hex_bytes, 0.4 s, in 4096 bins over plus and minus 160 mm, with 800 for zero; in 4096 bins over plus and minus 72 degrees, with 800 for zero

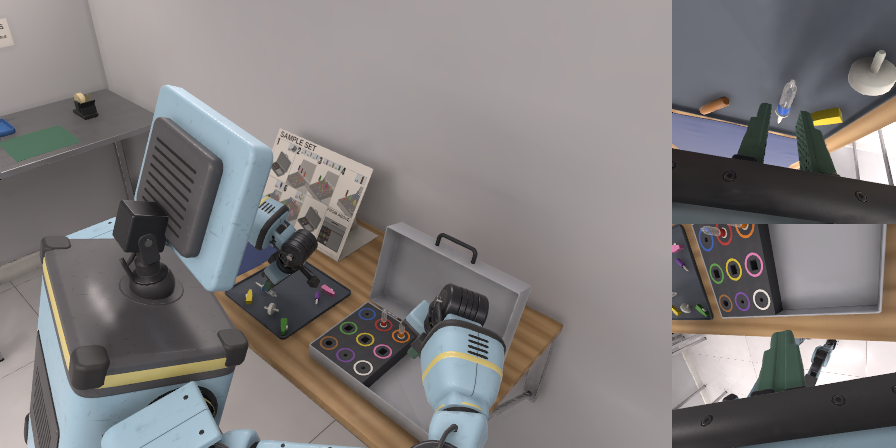R 159 806 748, -25 89 38, 69 44 -58, 0. L -174 976 1153, -41 85 33, -64 -1 -77, 26. Base. Camera 1022, 0 56 83, 100 0 0

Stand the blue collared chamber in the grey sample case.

800800800800800800FF88278179177F98007F5C34800800800
